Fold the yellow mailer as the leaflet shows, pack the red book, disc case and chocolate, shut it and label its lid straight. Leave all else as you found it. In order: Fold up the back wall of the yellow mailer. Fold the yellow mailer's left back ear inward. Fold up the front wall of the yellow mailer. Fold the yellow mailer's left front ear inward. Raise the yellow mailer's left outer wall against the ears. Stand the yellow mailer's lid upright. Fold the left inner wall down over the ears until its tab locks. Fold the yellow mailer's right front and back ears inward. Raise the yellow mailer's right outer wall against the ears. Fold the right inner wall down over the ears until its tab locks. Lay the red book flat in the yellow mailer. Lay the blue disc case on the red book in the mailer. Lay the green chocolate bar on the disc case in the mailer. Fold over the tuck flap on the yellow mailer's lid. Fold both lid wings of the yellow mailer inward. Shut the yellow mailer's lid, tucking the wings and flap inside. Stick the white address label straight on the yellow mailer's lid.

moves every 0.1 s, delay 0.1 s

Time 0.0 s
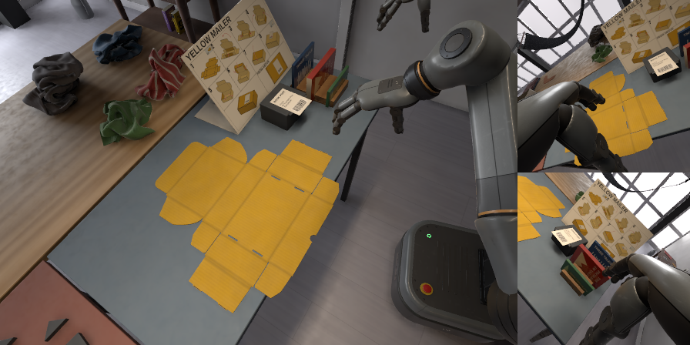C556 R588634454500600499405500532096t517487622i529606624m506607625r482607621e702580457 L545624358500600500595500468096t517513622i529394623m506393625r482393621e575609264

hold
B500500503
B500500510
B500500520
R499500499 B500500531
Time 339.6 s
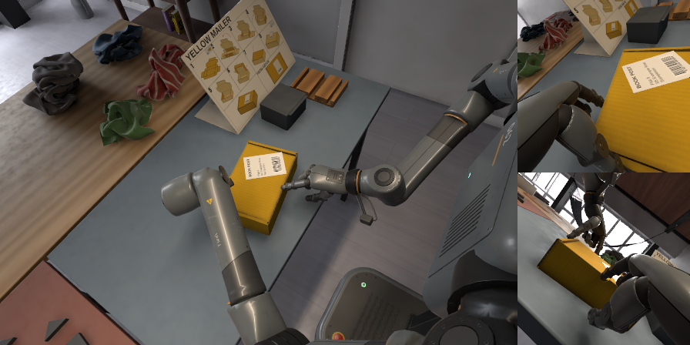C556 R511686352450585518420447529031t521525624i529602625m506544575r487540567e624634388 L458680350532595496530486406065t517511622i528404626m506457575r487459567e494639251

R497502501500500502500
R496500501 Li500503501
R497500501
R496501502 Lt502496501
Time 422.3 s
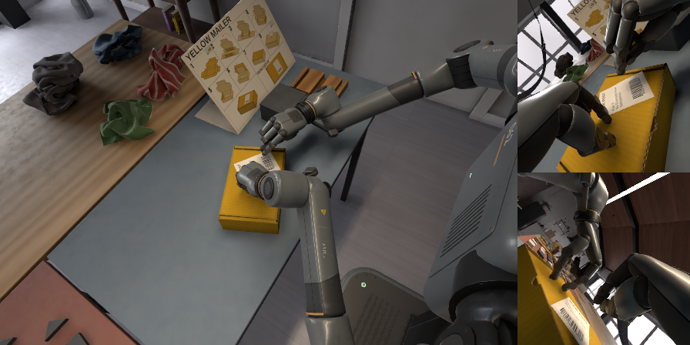C556 R487667377426559468463424447000t509544622i524549624m506544569r487541561e610626398 L480675353491599511563514424005t517469624i525438625m506456575r487460567e517653243

R508498506t502479501i502521501m500500505r500499505 L500502500
R509499507t503486500i501513499m500500504 L500499499
R510500507t505493500 L500497499
R511500507i500501500 L499495498t500501500
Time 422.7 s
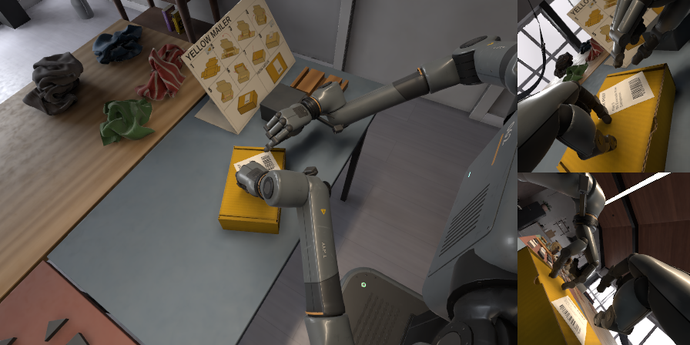C556 R491667380426559468462424448018t511523624i526571625m506544574r487540567e614624399 L480675353491599511563514424010t517473624i525438625m506456575r487460567e517653243

R511499507t503499500 L499494498t500497500
R511500508t502500500 L499494498t500496499
R511501507t502500500 L499494499
R506501504 Lt500498500
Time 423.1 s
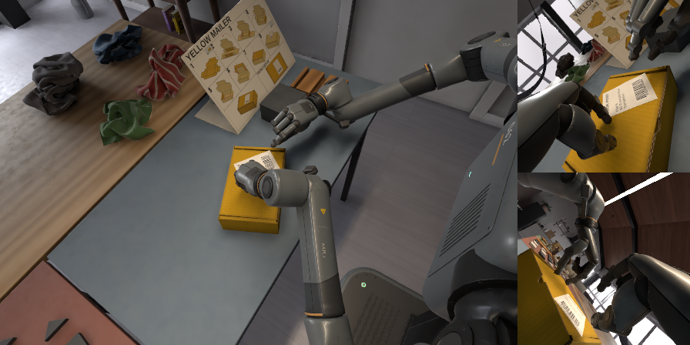C556 R496666384426559468463424448019t514522624i526571625m506544575r487540567e617622399 L480672352491599511563514424008t517471624i525438625m506456575r487460567e517653243

hold
R500500500t501500500i500499500
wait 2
Rt501501500
R501500500
hold
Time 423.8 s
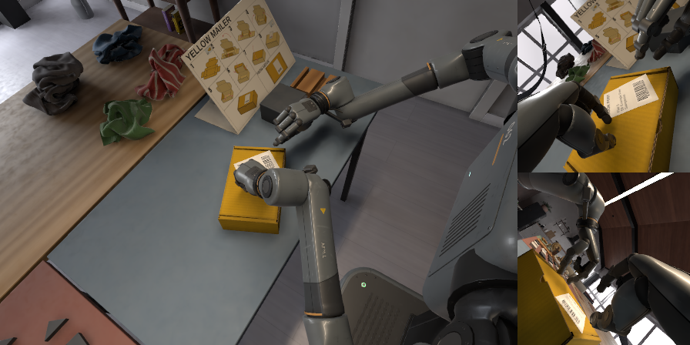C556 R497666384426559467463424448018t516522624i526570625m506544575r487540567e618622400 L480672352491599511563514424007t517470624i525438625m506456575r487460567e517653243

L500500499
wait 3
R512496500t500495500i500505500 L498494496t500505500i501495500
R523493500t500489500i501510500 L497487492t500511500i501489500
R527492500t500485500i501515500 L497484490t500515500i502485500e493497495
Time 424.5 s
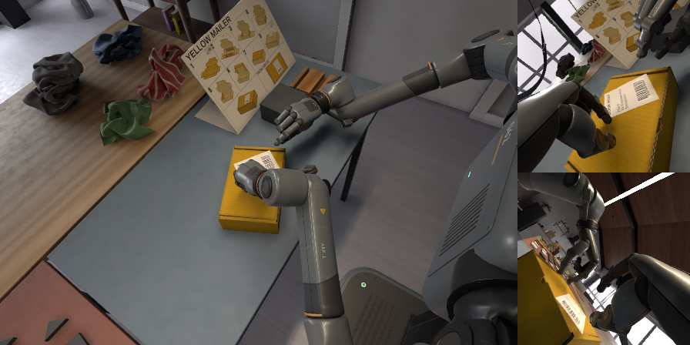C556 R499666384426559467462424448019t517522624i526571625m506544575r487540567e620621400 L479671352491599511563514424008t517471624i525437625m506456575r487460567e517653243

R525493499500501499500t500482500i501517500 L495485490500500499500t500518500i502483500
R519497497500503495500t500482500i502518500 L492490493499501497500t500518500i502482500
R513501495499506492500t500484499i501513500 L490496497499502495500t500519499i502482500
R510503493499508490500t500489499i501510499 L487500498499502494500t500518499i502482500
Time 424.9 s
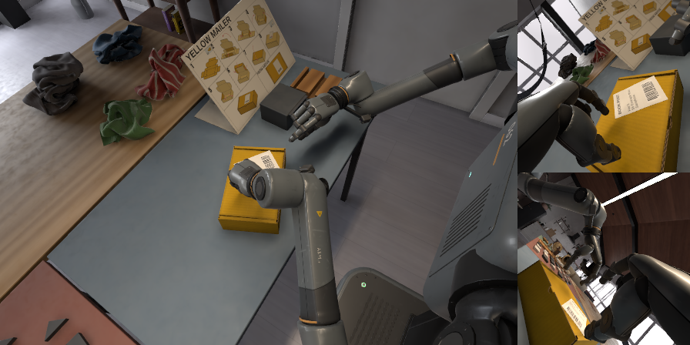C556 R510663384427561470459425448049t516502624i528591626m506544575r487540567e631615399 L477665348493599511563513423037t517490624i527417625m506456575r487460567e514651241

R509504491500510488500 L487501499499502493500t500517498i502485499
R508505491500510487500i500503500 L487501500499503493500i501490498
R508505491499510487500 L487501500499503493500
R507506491499510487500 L486502499498503493500
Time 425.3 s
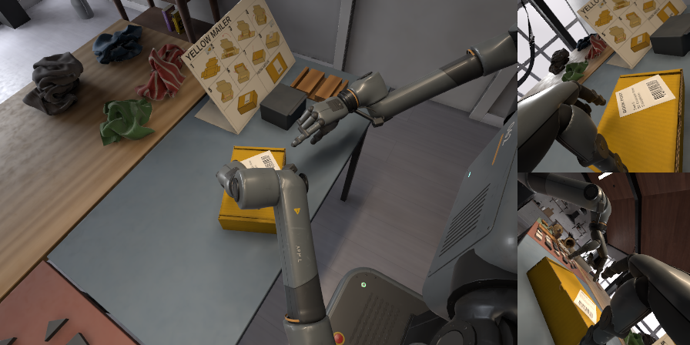C556 R515665381435573479439434456065t516491623i529601625m506544575r487540567e638609398 L472665347503600509561506421069t517511622i529396624m506456575r487460567e510650242

R507506491500510487500 L486502499498503493500
R507505491500510487500 L487502500499503492500
R507505491500511487500 L487502500499503492500
R507506492500511487500 L486502499499502493500
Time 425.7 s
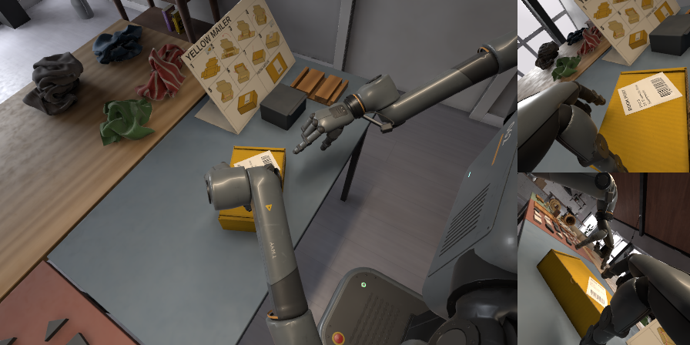C556 R518668378449585487421448467065t516491623i529601625m506544575r487540567e642606397 L467666347515599507557497418070t517512622i529396624m506456575r487460567e505647244

R507506492500510487500 L486501499499502493500
R507506492499510486500 L487501500499503493500
R506505492499510487500 L488502500499503493500
R503505491500509491500 L491503500499502495500
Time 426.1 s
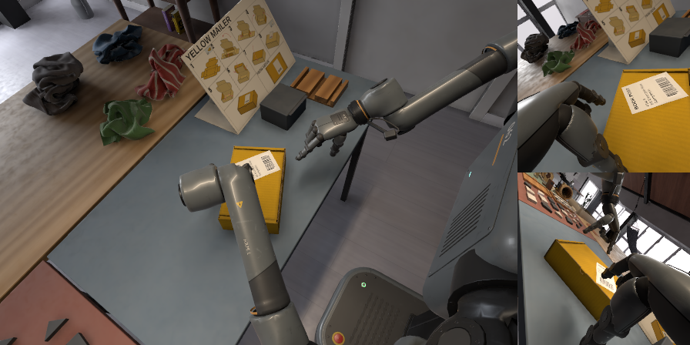C556 R522671374466594494408466481065t516491623i529601625m506544575r487540567e643604397 L461666347526596504552489415070t517512622i529396624m506456575r487460567e501644247

R501505489500507495500 L495503499
R499504489500506498500 L499503500
R498504489500505500500 L500504500500500500500
R497504490500505500500 L500505500
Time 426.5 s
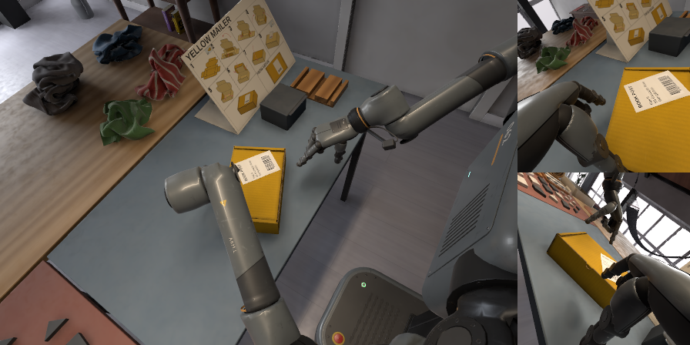C556 R523674370475597497404474492065t516491623i529601625m506544575r487540567e642610396 L459667347531595503550486415070t517513622i529396624m506456575r487460567e499643249

R496504490500505500500 L500505500
R497504490500505500500 L500504500
R497504490501505500500 L501503499
R497504489501505500500 L501503499
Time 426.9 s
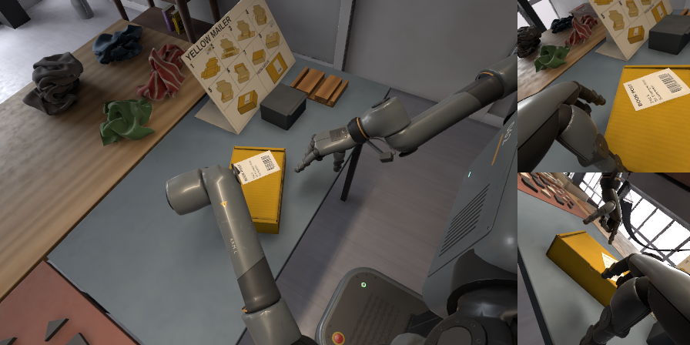C556 R522676366475597499403475500065t516491623i529601625m506544575r487540567e642619391 L459669347531595503550486415070t517512622i529396624m506456575r487460567e499643248

R497504489500505500500 L500504500
R497504490500504500500 L500505500
R497504490500504500500 L500504500
R497504490500505500500 L500504500
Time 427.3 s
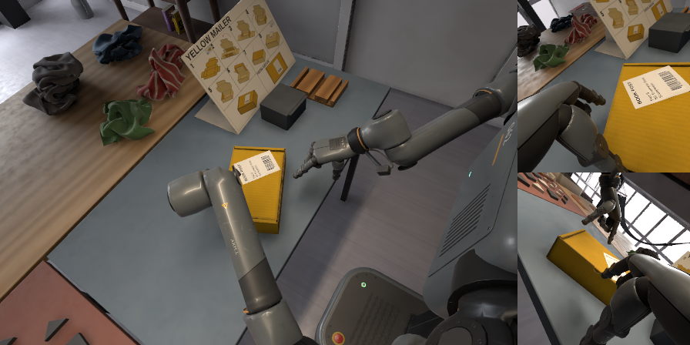C556 R521677362475597501404474506065t516491623i529601625m506544575r487540567e642627385 L459671346531595503550486415070t517513622i529396624m506456575r487460567e500644248

R497504491500505500500 L501504500
R498502494
hold
hold
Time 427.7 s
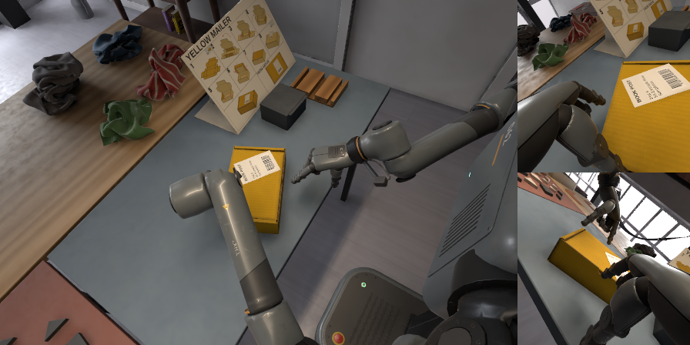C556 R519679357475597503404475513065t516491623i529601625m506544575r487540567e641633380 L459673346531595503550486415070t517513622i529396624m506456575r487460567e500644248

hold
Rt502510501
R500500500t503521502
Rt503523502
Rt503523500
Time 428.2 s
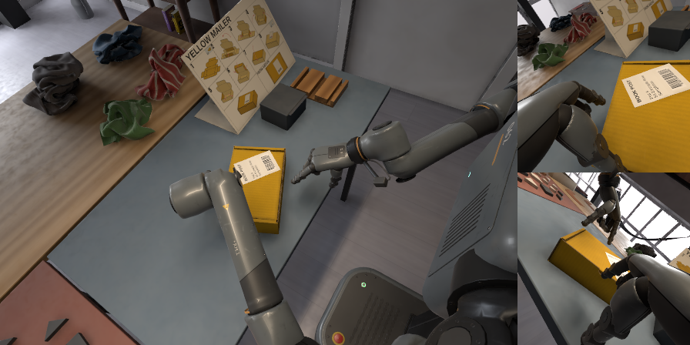C556 R519679357475597503404475513056t518500625i529601625m506544575r487540567e641633380 L459673347531595503550486415070t517513622i529396624m506456575r487460567e500644248

Rt502516499
hold
hold
hold
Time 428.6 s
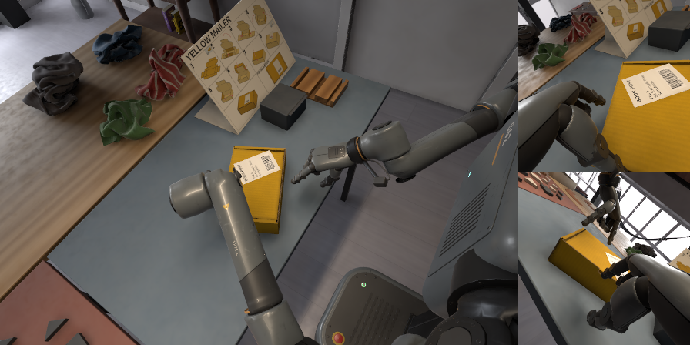C556 R519679358475597503404475513032t521524624i529601625m506544575r487540567e641633380 L459673347531595503550486415070t517513622i529396624m506456575r487460567e500644248

hold
R497506501501501506500 L500504500
R494512501501501511500 L501507500
R493515501501500513500 L502508499
R493514500502500512500 L501508499
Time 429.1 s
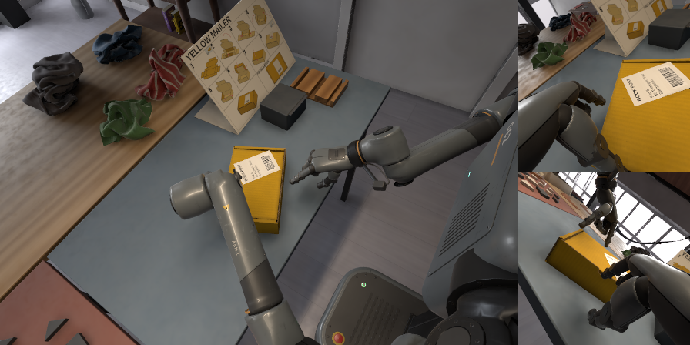C556 R518681358467594504407467513032t521524624i529601625m506544575r487540567e643636375 L459674347531595503550486415070t517513622i529396624m506456575r487460567e501644248

R495510500502500508500 L501506500
R496505501501500504500 L502504500
R496502501500500502500 L502503500
R495501501500500502500 L502503500
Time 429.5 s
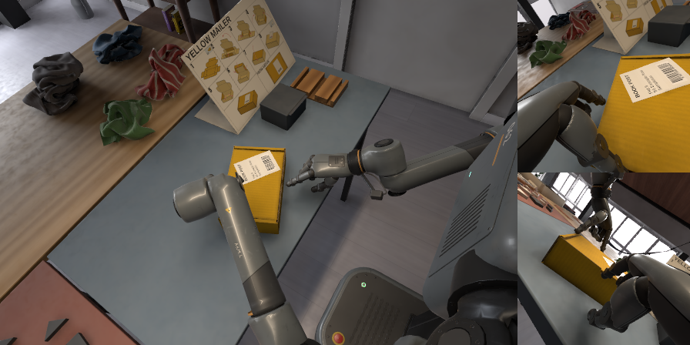C556 R515685358456589506411455512032t521524624i529601625m506544575r487540567e645641363 L460677346531595503550486415070t517513622i529396624m506456575r487460567e502645247

L502503500
L502503500
L502504500
R500500500 L502504500
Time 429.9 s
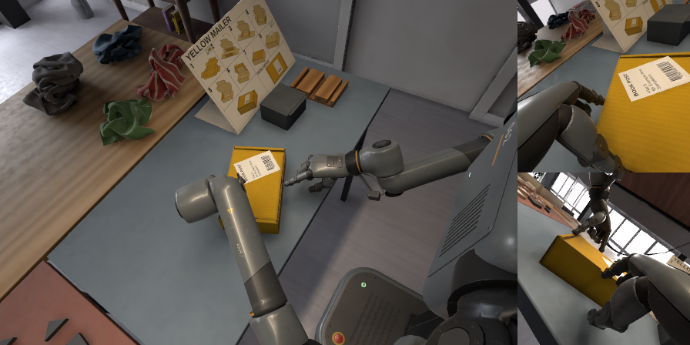C556 R514686358454589506412454512032t521524624i529601625m506544575r487540567e644642362 L460678346531595503550486415071t517513622i529396624m506456575r487460567e502645247

hold
hold
R497500500
R494500501
R493500502 Lt501498501
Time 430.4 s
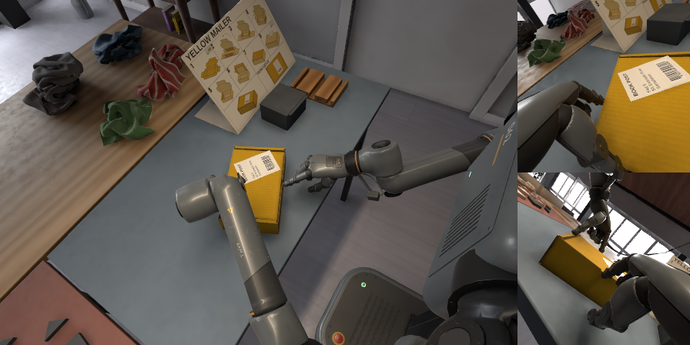C556 R513686358454589506412454512032t521524624i529601625m506544575r487540567e644642362 L461678346531595503550486415071t516514622i529396624m506456575r487460567e502645248

R493500502
R494500501
R495501501500500500500
R495502501
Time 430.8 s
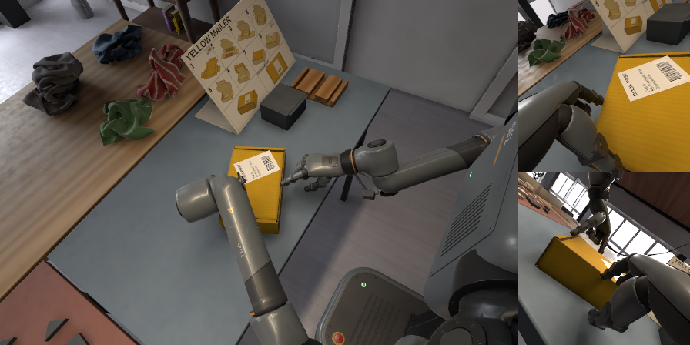C556 R510685359453588506413453512030t521524624i528599626m506544575r487540567e641643363 L461678346531595502550486415071t516513622i529396624m506456575r487460567e502645248

R494502501
R494503502500500499500 L501504500
R494503502 Lt502498501
R495503501
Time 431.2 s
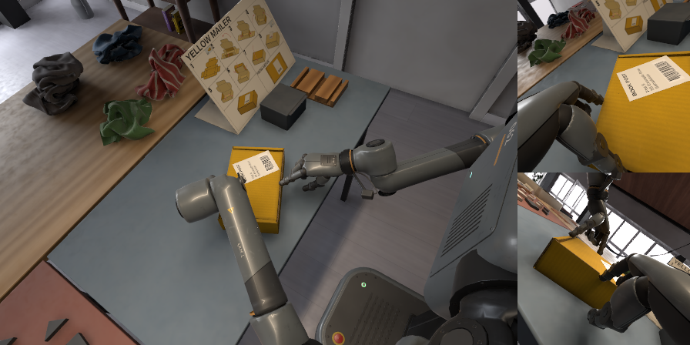C556 R509685359452588506413452512029t521525624i528596626m506544575r487540567e641644363 L460678346531595502550486415071t516513622i529395624m506456575r487460567e502645248

Li500498500
hold
hold
hold
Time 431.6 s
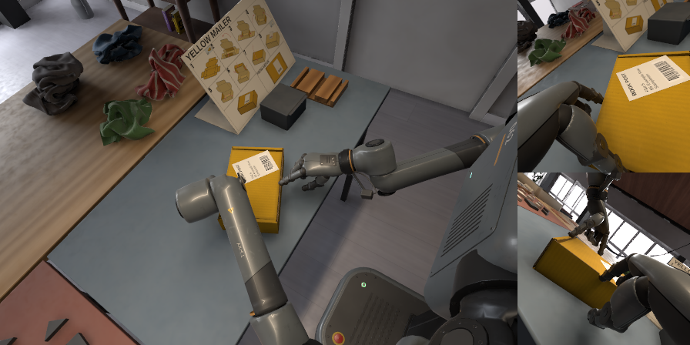C556 R509685359452588506413452512029t521525624i528596627m506544575r487540567e640644363 L460678346531595502551486415071t516513622i529394623m506456575r487460567e502645248

Lt503499500
R495504500501500502500
R495506500501500505500 Li500501501
R496506500501500506500
R495506500501500506500 Lt502499501i500502501
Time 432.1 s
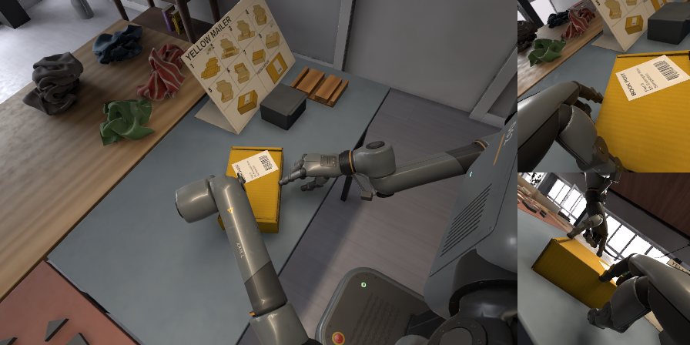C556 R508685359448585506416447511028t521525624i528595627m506544575r487540567e641646357 L460678346531595502550486415072t517513621i529393623m506456575r487460567e502645247

R495505500501500506500 Li500503501
R496505500501500506500
R496505500501500506500 Li500503501
R496505500502500506500
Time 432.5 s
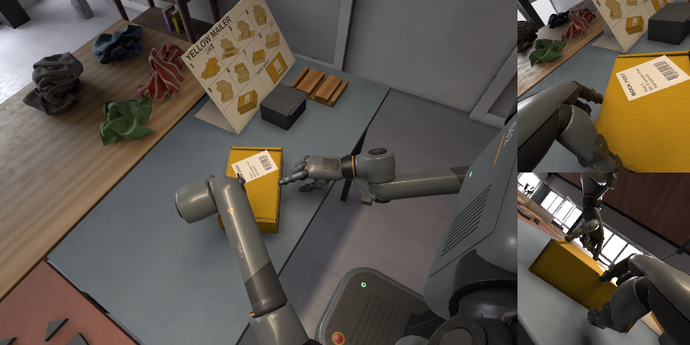C556 R507686359439579507422438511028t521525624i528594627m506544575r487540567e641649340 L460678346531595503551486415072t517513622i529394623m506456575r487460567e502645247

R496505500502500506500 Li500503501
R496505500501500506500e484503469
R496502500e489502481
R496500499500500501500e496501496 Li500504501
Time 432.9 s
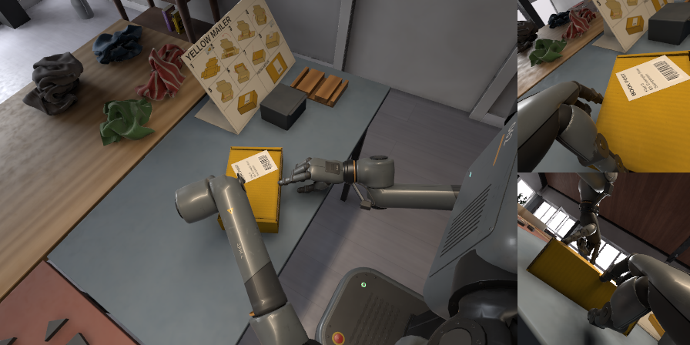C556 R507688360430571509429430509028t521525624i528594627m506544575r487540567e636651324 L460678346531595503551486415072t517513622i529394623m506456575r487460567e502645247

R497499499 Lt501498501
R497498500
R497497499 Lt501497501i499505501
R497496499 Li499507502
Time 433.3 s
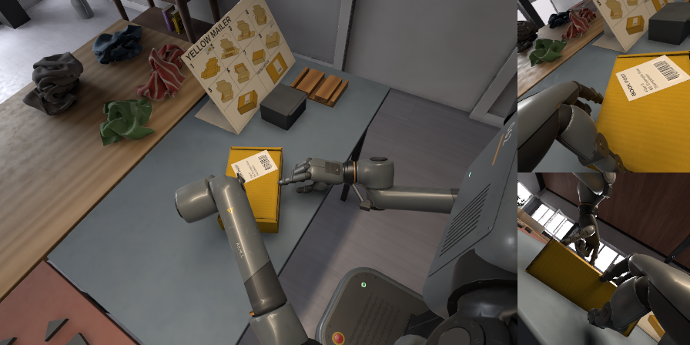C556 R506688360430570509430429510028t521525624i528594627m506544575r487540567e635651323 L460678346531595503551486415072t517514622i529394623m506456575r487460567e502645247

Li499508502
R498497500 Li499510503
Lt500495501i499509502
Lt499495502i499509503
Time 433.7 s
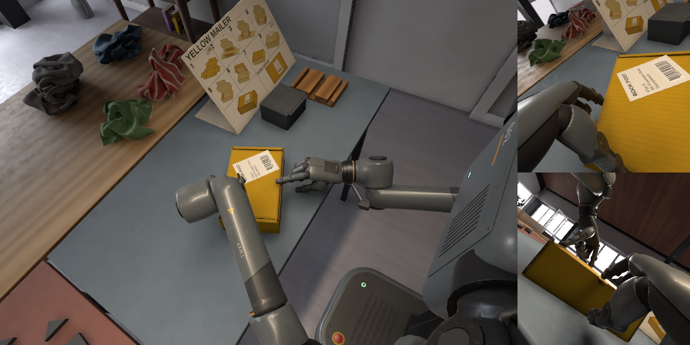C556 R506686359430571509430429509031t521525624i529601625m506544575r487540567e635651324 L460678346531595503551486415071t518515621i529398624m506456575r487460567e502645247

Li499509502
Lt499494502i499510502
hold
Lt498493502
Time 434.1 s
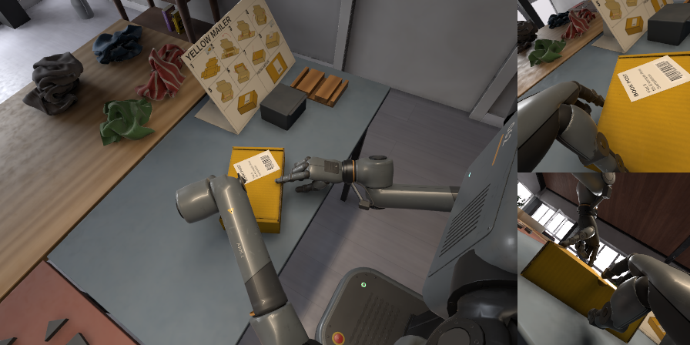C556 R506686359430571509430429509032t521524624i529601625m506544575r487540567e635651324 L460678346531595503551486415070t518515621i528401625m506456575r487460567e502646247

R503499500500500498500
R507496500499499494500
R510494500499498492500 Lt497492502
R510495501499498492500 Lt497492502
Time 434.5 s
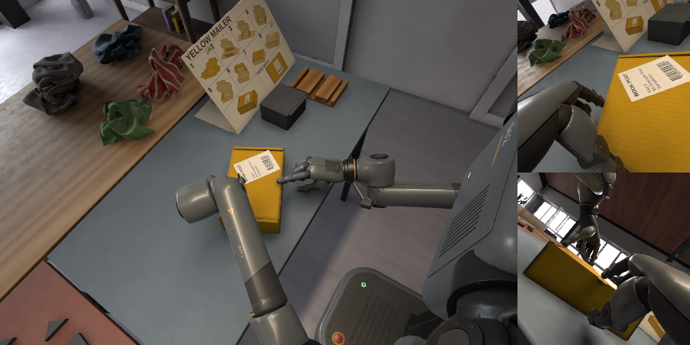C556 R507686359433574508427432509032t521524624i529601625m506544575r487540567e639650330 L460678346531595503551486415069t518515621i528402625m506456575r487460567e502646247

R508496500499499491500 Lt497491503
R506495498498499489500
R505496499498500486500
R506498501498500485500 Li499508502
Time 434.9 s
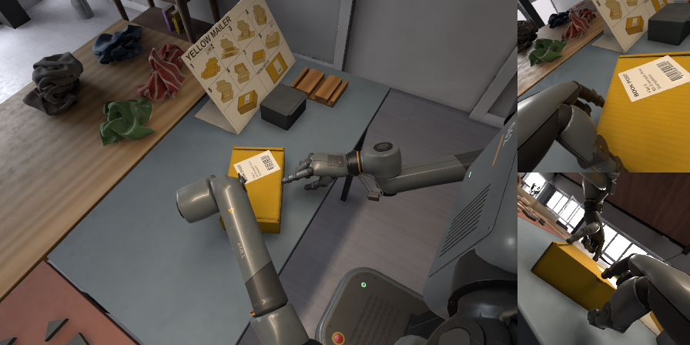C556 R511684359444583505418444509032t521524624i529601625m506544575r487540567e645644356 L461678346531595503551486415069t517514621i528402625m506456575r487460567e502646247

R505499501498500486500 Lt497491503
R502499500499500487500 Lt497490503
R500498499499500488500 Li499508501
R499498500499500488500e480486528 Li499507501
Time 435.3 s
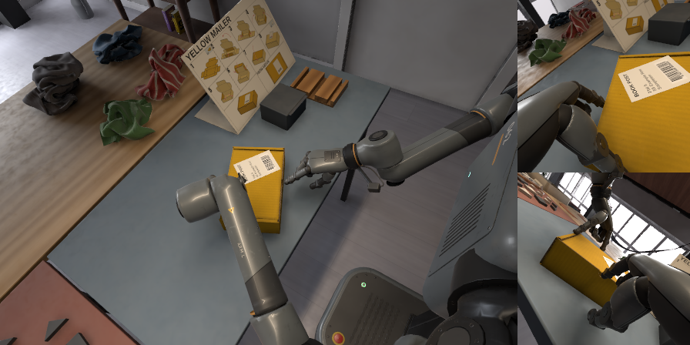C556 R514683359463593503408463510032t521524624i529601625m506544575r487540567e639634381 L461678346531595503551486415068t517514622i528402626m506456575r487460567e502646247

R498498501499500491500 Lt497490503
R498499501
R498500500
R498500499
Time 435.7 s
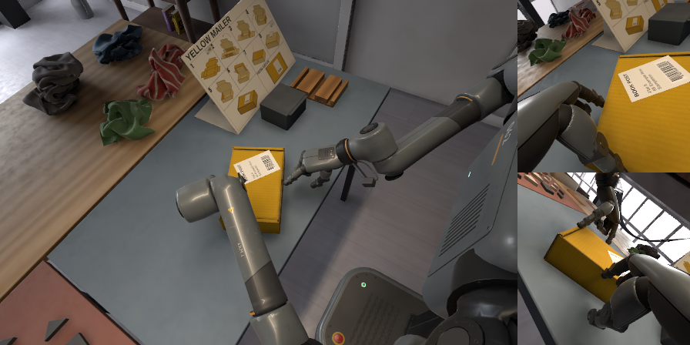C556 R514683359475597502404474511032t521524624i529601625m506544575r487540567e633630388 L461678347531595503551486415068t517514621i528402626m506456575r487460567e502645248

R498500500
hold
hold
Lt497490503
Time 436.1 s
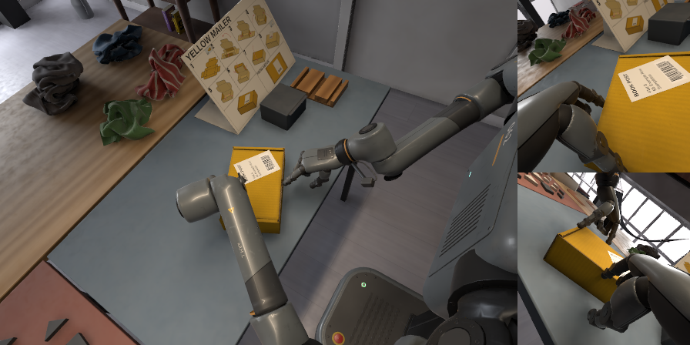C556 R513683359474597502404474510032t521524624i529601625m506544575r487540567e632630388 L461678346531595503551486415068t517513622i528402625m506456575r487460567e502645248

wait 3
Lt497489502
hold
hold
Li499508502
Lt498489503
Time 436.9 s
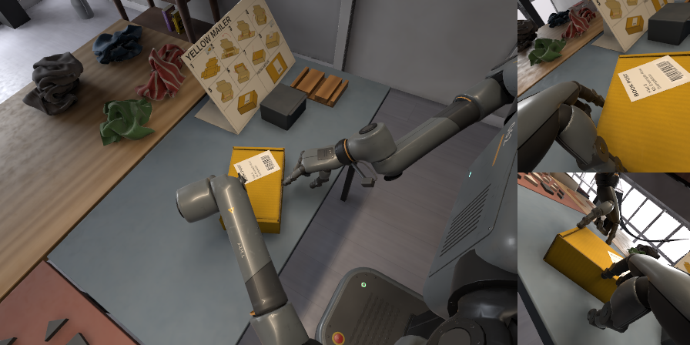C556 R513683359474597502404474510032t521524624i529601625m506544575r487540567e632630388 L461678346531595503551486415068t517513621i528401625m506456575r487460567e502645248

hold
hold
Li499508501
Li499507501
Li499506501
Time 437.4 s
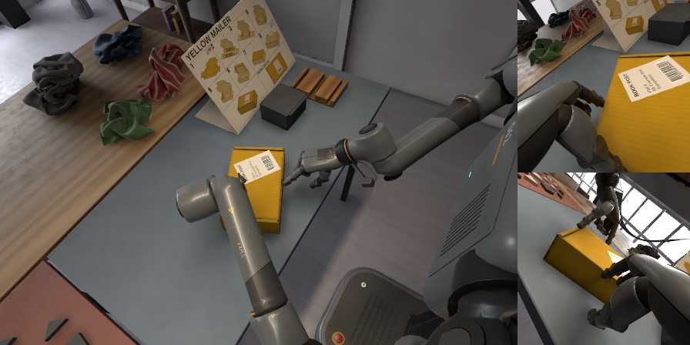C556 R513683359474597502404474510032t521524624i529601625m506544575r487540567e632630388 L461678346531595503551486415068t517513622i528402626m506456575r487460567e502645248

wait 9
R499501500
R498501500
R497501500
Li499507501
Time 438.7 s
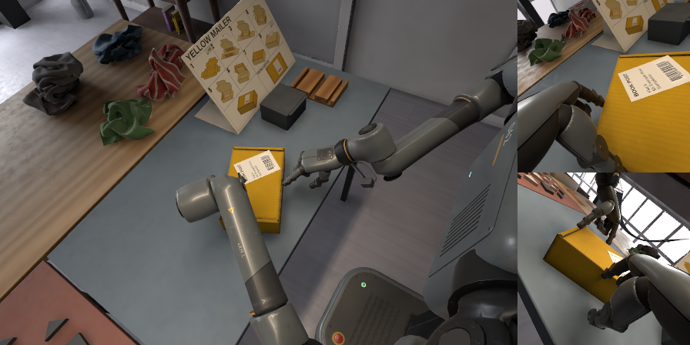C556 R513683359474597502404474510032t521524624i529601625m506544575r487540567e632630388 L461678346531595503551485415068t517513622i528401625m506456575r487460567e502645248

hold
hold
hold
R498502501501500504500 Lt499490502i499508501
R497504501501500509500 Li499508502
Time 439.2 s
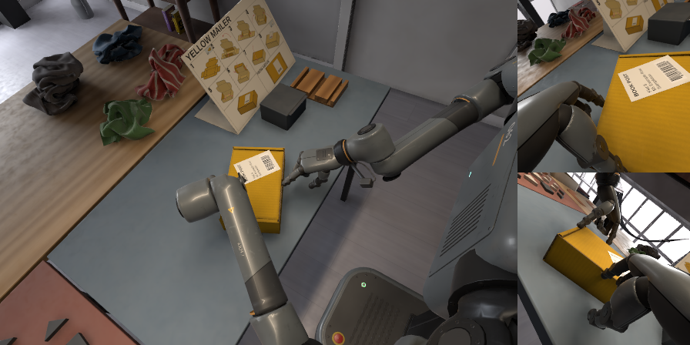C556 R513683359474597502404474510031t521524624i529601625m506544575r487540567e631631388 L461678346531595502551485415068t517513622i528401625m506456575r487460567e502645248

R497504500501500510500 Lt498491502i499509502
R497504500501500510500 Lt498492502
R496504501501500511500 Lt498493501
R496505501502500511500 Lt498494501
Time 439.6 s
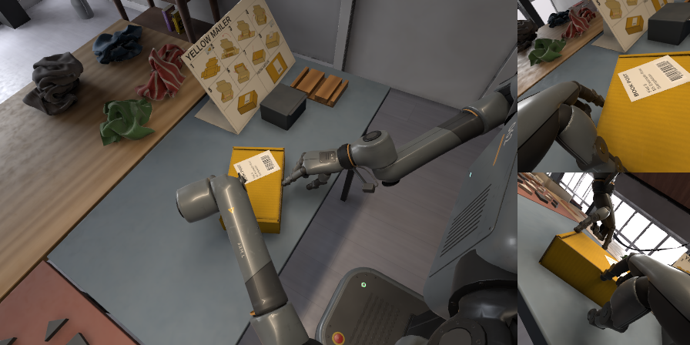C556 R511685359461592504409461510029t521524624i528596626m506544575r487540567e637636380 L461678346531595503551486415068t517513621i528401625m506456575r487460567e502645248

R495504500502500512500 Lt498494501
R495504501501500511500
R497503501
R497502500500500502500
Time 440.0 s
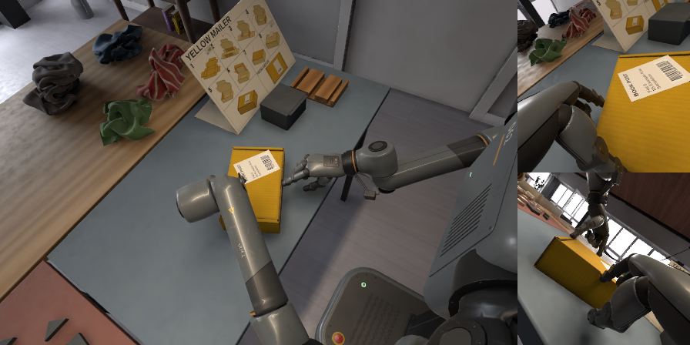C556 R510686360446584505416446509027t521525624i528593627m506544575r487540567e643644360 L461678346531595503551486415067t517512622i528401625m506456575r487460567e502645248

hold
hold
hold
hold
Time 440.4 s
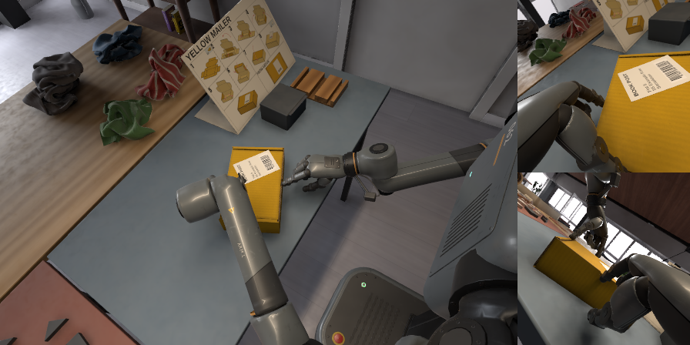C556 R510687360444583505418444509027t521525624i528593627m506544575r487540567e643645356 L460678346531595503551486415067t517512622i528401625m506456575r487460567e502645248

hold
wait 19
R496499500500500502500
R496500500501500505500
R496501500501500506500
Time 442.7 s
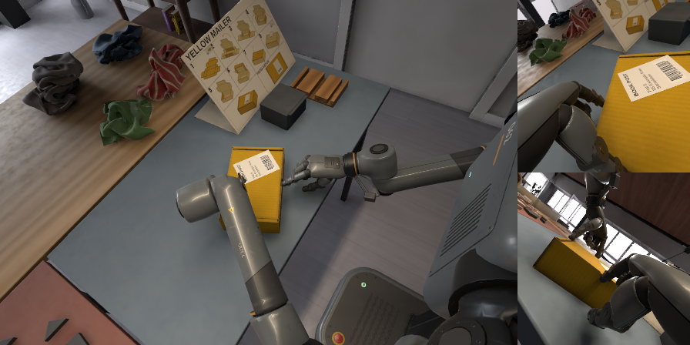C556 R510687360442581505419442509027t521525624i528593627m506544575r487540567e643646353 L460678346531595503551486415067t517512622i528401625m506456575r487460567e502645248

R496501500501500506500
R495501500501500506500
R496501501501500506500e486505462
Re490503476
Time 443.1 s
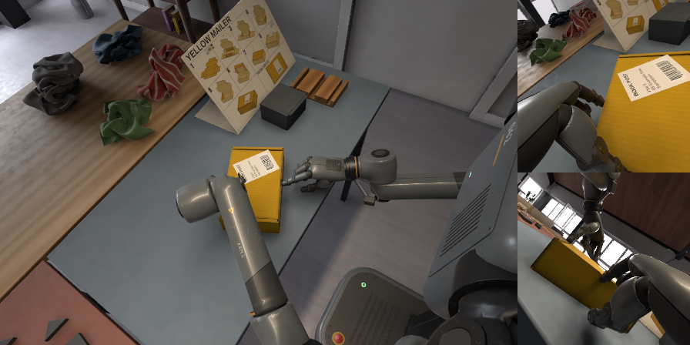C556 R509688360435576506425435508027t521525624i528592627m506544575r487540567e640649335 L460678346531595503551486415067t517512622i528401625m506456575r487460567e502645248

hold
hold
hold
hold
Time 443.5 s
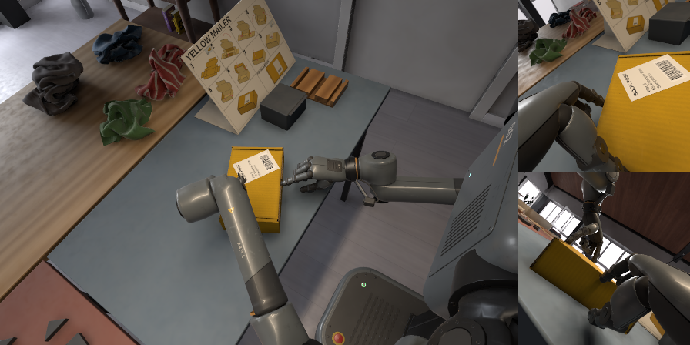C556 R509688360434575507426433508027t521525624i528593627m506544575r487540567e638650328 L460678346531595503551486415067t517512622i528401625m506456575r487460567e502645248

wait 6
R496499500500501501500
R496498500500501502500
R496498500500500502500
R496498500500500502500
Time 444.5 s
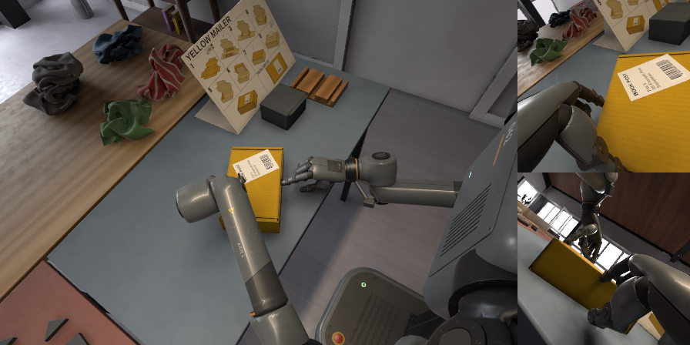C556 R509687360432573507427432508027t521525624i528593627m506544575r487540567e637650325 L460678346531595503552486415067t517512622i528401625m506456575r487460567e502645248

R496498500500500503500
hold
R496499500500500501500
hold
